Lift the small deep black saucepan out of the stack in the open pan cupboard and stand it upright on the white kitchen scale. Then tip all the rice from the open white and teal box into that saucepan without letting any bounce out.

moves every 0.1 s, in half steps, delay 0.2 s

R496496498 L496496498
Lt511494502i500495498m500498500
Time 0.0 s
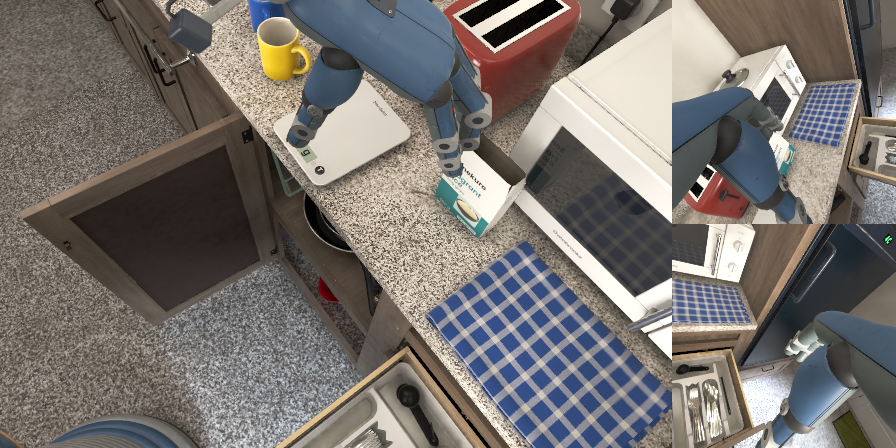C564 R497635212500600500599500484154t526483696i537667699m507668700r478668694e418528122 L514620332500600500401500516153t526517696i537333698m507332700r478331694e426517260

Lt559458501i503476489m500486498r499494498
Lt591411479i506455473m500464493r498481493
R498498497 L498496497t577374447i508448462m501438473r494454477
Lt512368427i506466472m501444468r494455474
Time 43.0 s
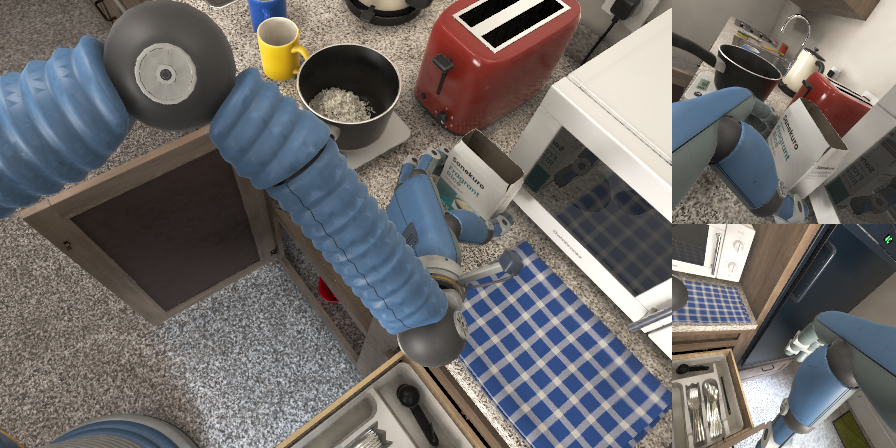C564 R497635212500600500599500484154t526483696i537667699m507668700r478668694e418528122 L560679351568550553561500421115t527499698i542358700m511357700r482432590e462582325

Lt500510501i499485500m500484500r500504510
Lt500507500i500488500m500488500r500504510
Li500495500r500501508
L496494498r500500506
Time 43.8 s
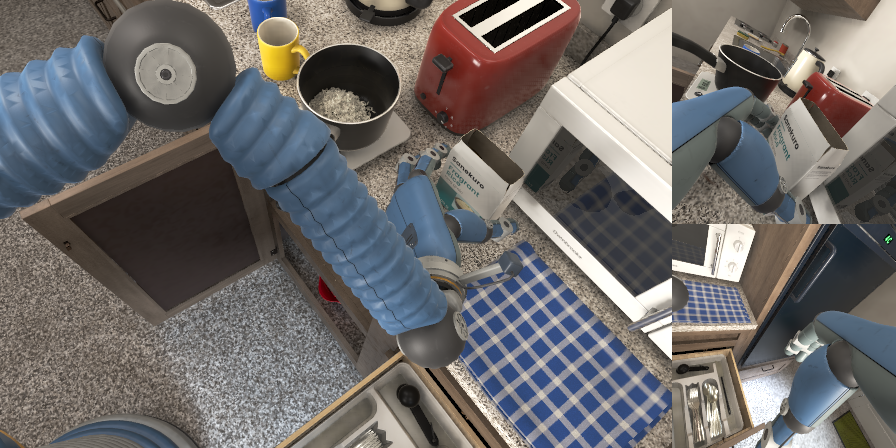C564 R498635212500600500599500484154t526483696i537667699m507668700r478668694e418528122 L560679350568550553561500421143t527510698i542341700m511341700r482436606e462582325

L429434443
L420420438
L421402439e476432495
L430386448e473412481
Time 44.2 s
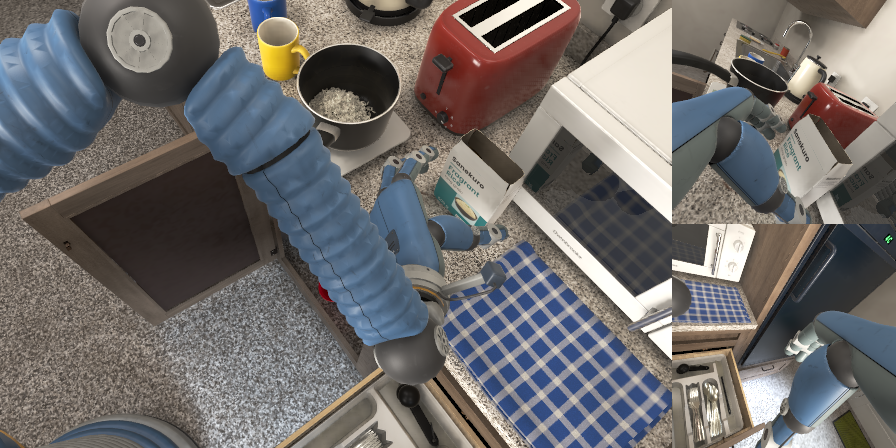C564 R497635212499600500599500484154t526483696i537667699m507668700r478668694e418528122 L551671343569550553561499421143t527510698i542341700m511341700r482436606e460575327

L452374464e470394460
L471372479e466400463
L487388490
L495414496
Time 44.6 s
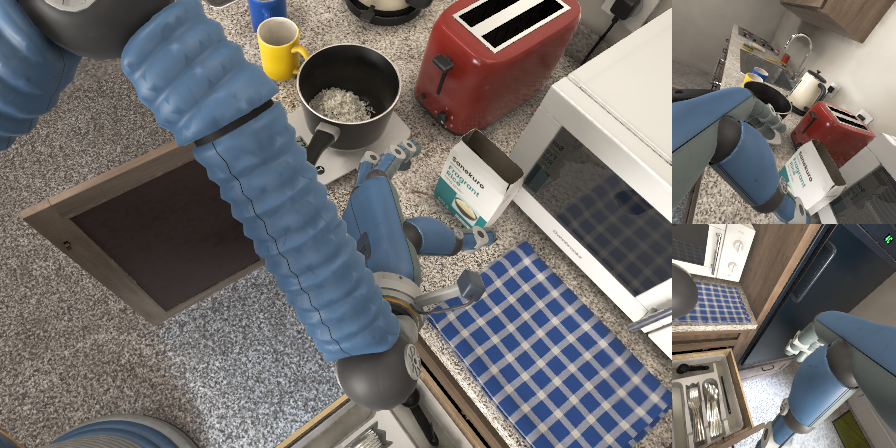C564 R497635212499600500599500484154t526483696i537667699m507668700r478668694e418528122 L541655336570550552560499420143t527510698i542341700m511340700r482436606e454562327

L497446500
hold
hold
hold
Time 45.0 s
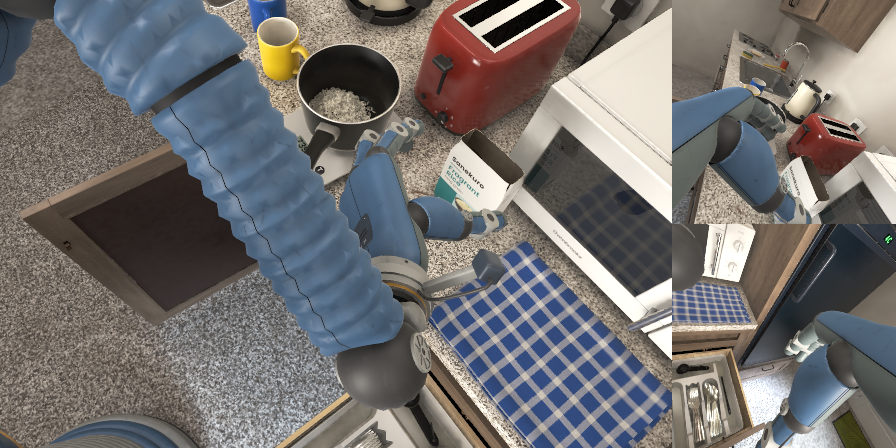C564 R497635212500600500599500484154t526483696i537667699m507668700r478668694e418528122 L540642335568551553561499421143t527510698i542341700m511340700r482436606e449551325

hold
hold
hold
hold
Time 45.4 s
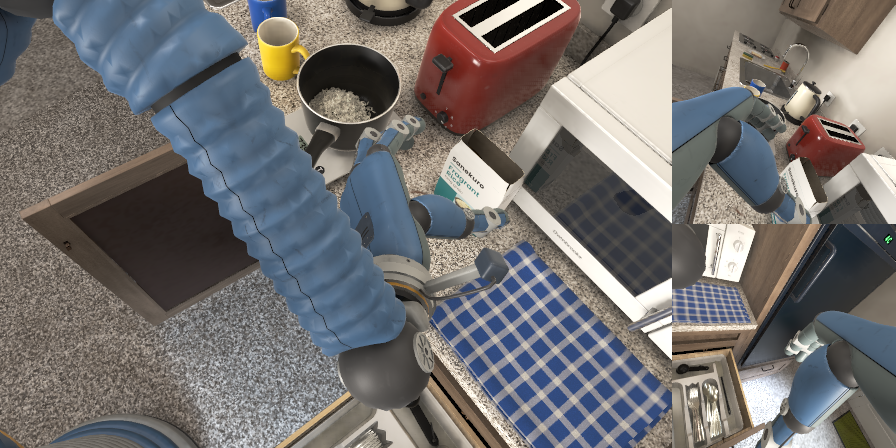C564 R497635212500600500599500484154t526483696i537667699m507668700r478668694e418528122 L541642335568550553561500421143t527510698i542341700m511340700r482436606e448550324

hold
hold
hold
hold
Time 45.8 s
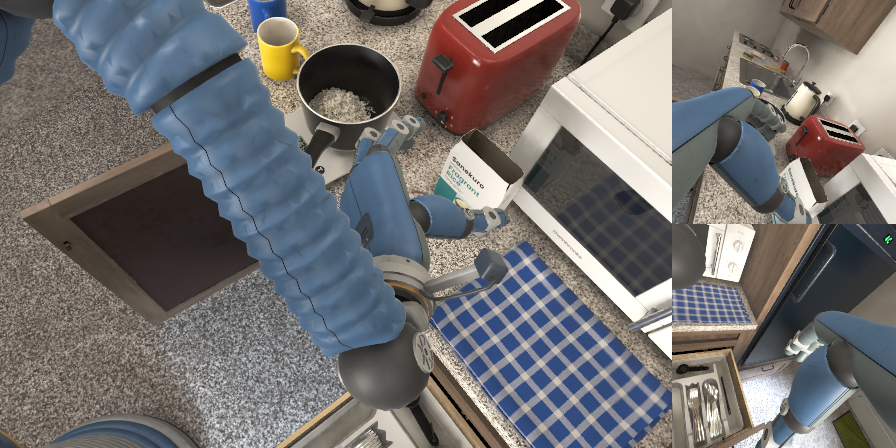C564 R497635212500600500599500484154t526483696i537667699m507668700r478668694e418528122 L540642335568550553561500421143t527510698i542341700m511340700r482436606e448550324

hold
hold
hold
hold
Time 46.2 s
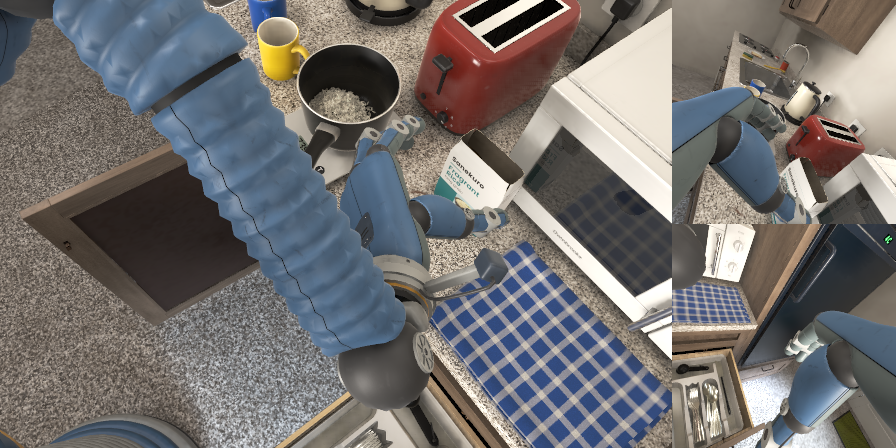C564 R497635212500600500599500484154t526483696i537667699m507668700r478668694e418528122 L541642335568550553561500421143t527510698i542341700m511340700r482436606e448550324

done
